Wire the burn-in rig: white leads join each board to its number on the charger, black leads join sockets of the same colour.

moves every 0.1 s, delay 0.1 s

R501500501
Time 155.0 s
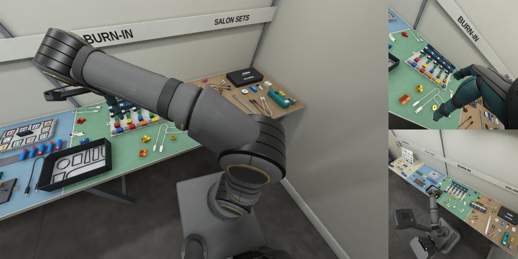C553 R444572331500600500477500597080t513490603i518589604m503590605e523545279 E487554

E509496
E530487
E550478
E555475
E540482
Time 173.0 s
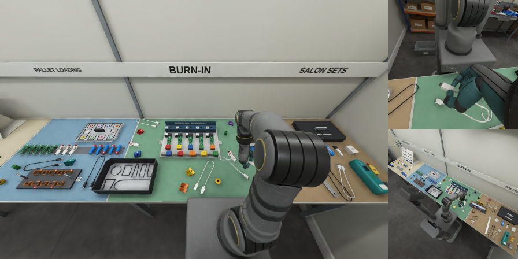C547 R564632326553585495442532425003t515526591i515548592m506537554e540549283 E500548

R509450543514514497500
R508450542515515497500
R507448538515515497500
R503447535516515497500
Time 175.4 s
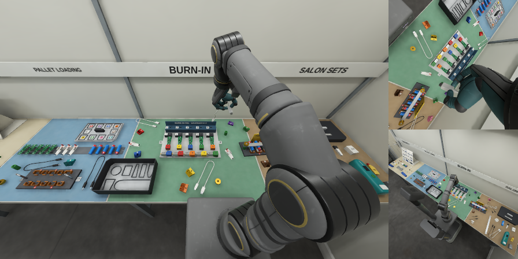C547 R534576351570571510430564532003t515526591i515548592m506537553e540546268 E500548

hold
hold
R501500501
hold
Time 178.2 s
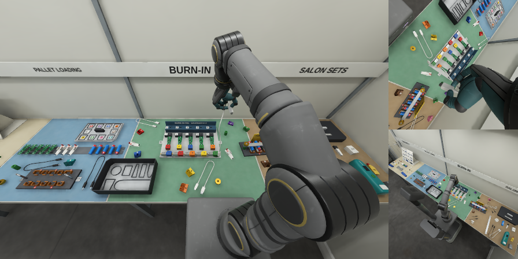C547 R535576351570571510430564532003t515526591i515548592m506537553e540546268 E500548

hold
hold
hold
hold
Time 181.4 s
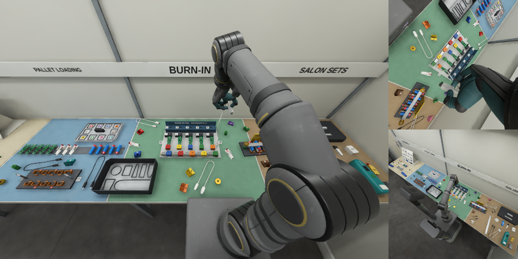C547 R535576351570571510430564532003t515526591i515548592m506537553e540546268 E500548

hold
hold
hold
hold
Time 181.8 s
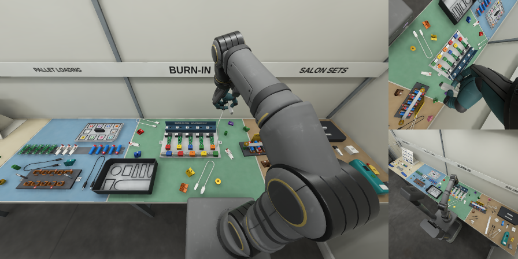C547 R535576351570571510430564532003t515526591i515548592m506537553e540546268 E500548

hold
hold
hold
hold
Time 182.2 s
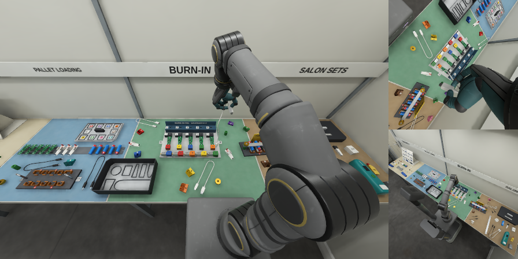C547 R535576351570571510430564532003t515526591i515548592m506537553e540546268 E500548

hold
B495498500
B484493500
B470486500
B458481500
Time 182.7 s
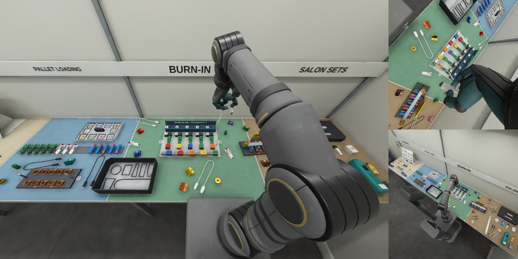C548 R535577351570571510431564532003t515526591i515548592m506537553e541546267 E500548

B450477500
B445475500
B443474500
B445475500
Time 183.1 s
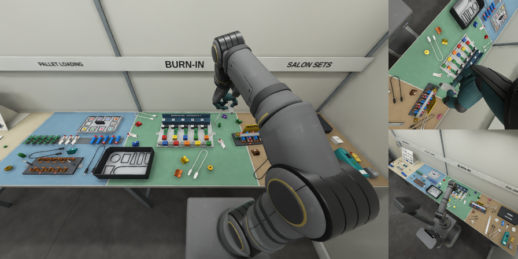C547 R535576351570571510430564532003t515526591i515548592m506537553e540546268 E500548

B451478500
B461482500
B473487500
B486493500
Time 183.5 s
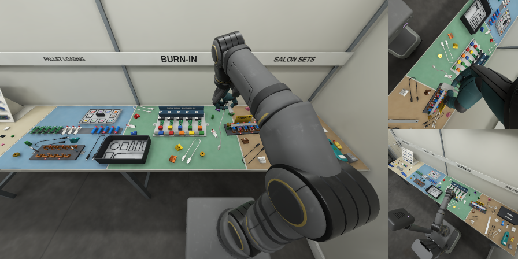C547 R535576352570571511430564532003t515526591i515548592m506537553e540546269 E500548

hold
hold
hold
hold
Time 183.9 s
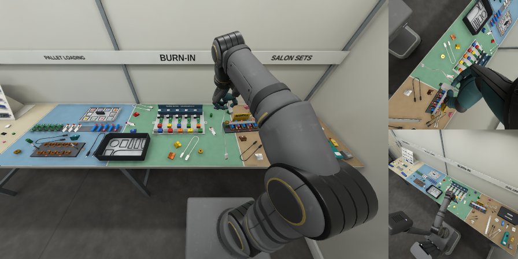C547 R535576352570571510430564532003t515526591i515548592m506537553e540546268 E500548

hold
hold
hold
hold
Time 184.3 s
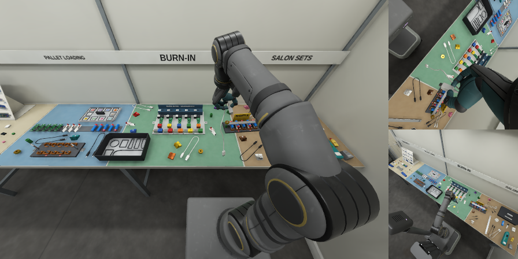C547 R535576351570571510430564532003t515526591i515548592m506537553e540546268 E500548

hold
hold
hold
hold
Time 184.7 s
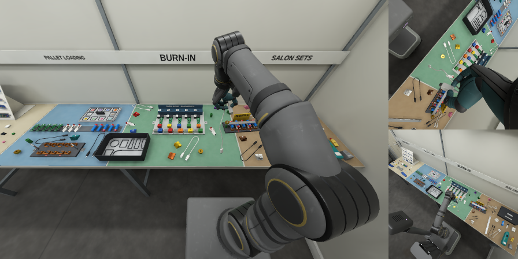C547 R535576351570571510430564532003t515526591i515548592m506537553e540546268 E500548

hold
hold
R501510501
R500522503
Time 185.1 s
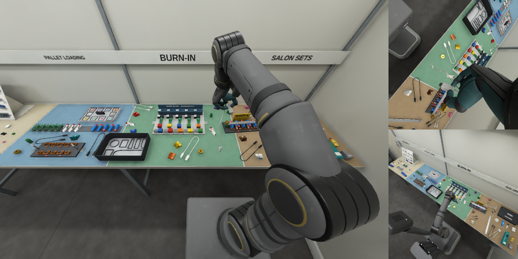C547 R535576351570571510430564532003t515526591i515548592m506537553e540546268 E500548

R498535512
R496542523
R496548534
R498549540
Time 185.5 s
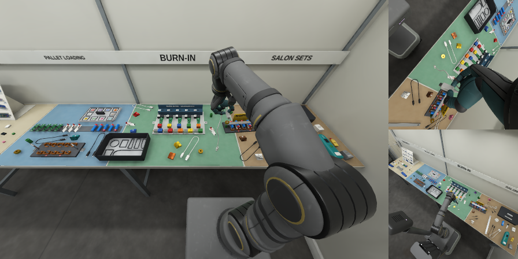C547 R534587355570571510431564532003t515526591i515548592m506537553e540546270 E500548

R502550540499500501500
R506548538498499502500
R507542534494498507500
R506535533489497511500
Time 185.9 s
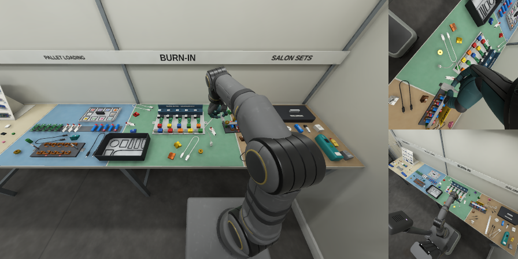C547 R534604368570571509430564531003t515526591i515548592m506537553e536549282 E500548

R505531534485496515500
R504531536484495515500
R503533535483495516500
R504536531484496515500
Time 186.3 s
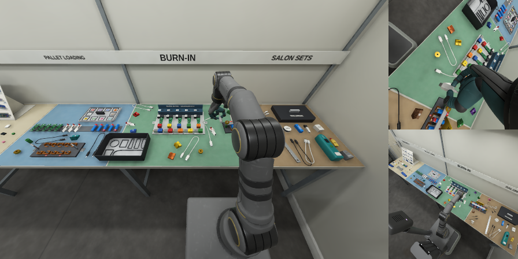C547 R535617380558582499420557518003t515526591i515548592m506537553e535557301 E500548

R510540520484496516500
R516541507484496515500
R522539492484496516500
R526535482483496515500
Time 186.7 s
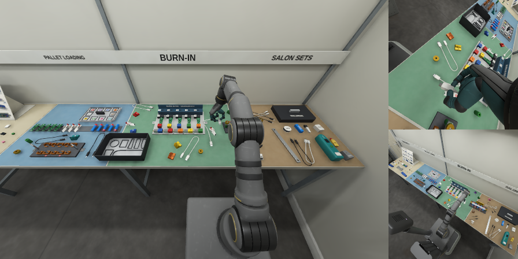C547 R537631387542589484410543503003t515526591i515548592m506537553e540575319 E500548

R528531475484496515500
R529528472483496515500
R527528470483496515500
R525530471483496515500
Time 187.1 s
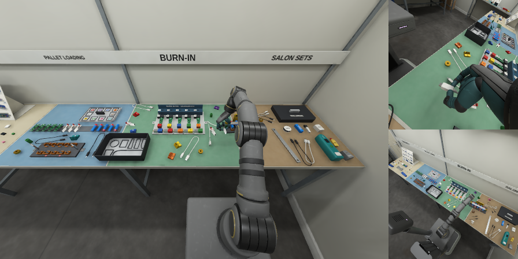C547 R546643379526591467403525492003t515526591i515548592m506537553e549583323 E500548

R521534473484496515500
R518538476485496513500
R513544478490497509500
R509547479
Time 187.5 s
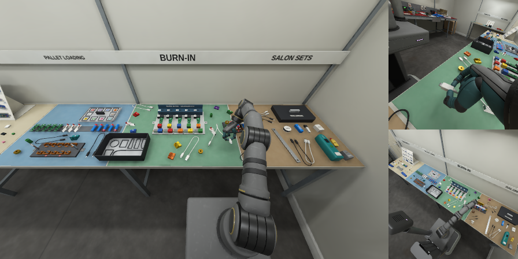C547 R553655369512586450401504484003t515526591i515548592m506537553e556594326 E500548

R505543484498500501500
R503535490
R501525496
R500517499
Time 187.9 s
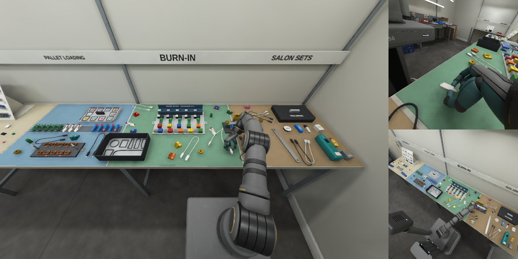C547 R556670363509584446402499483003t515526591i515548592m506537553e559600327 E500548

hold
R500503500
hold
hold
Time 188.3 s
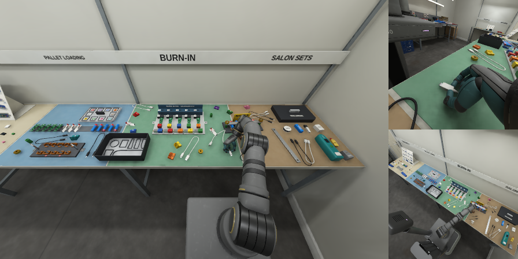C547 R556674363509584446401500483003t515526591i515547592m506537553e559603327 E500548

hold
hold
R499500499
hold
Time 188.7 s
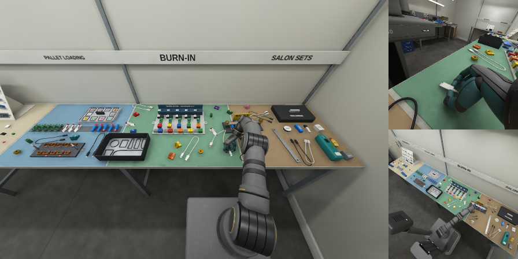C547 R556674363509584446401500483003t515526591i515547592m506537553e559603327 E500548

hold
R500500500
hold
hold
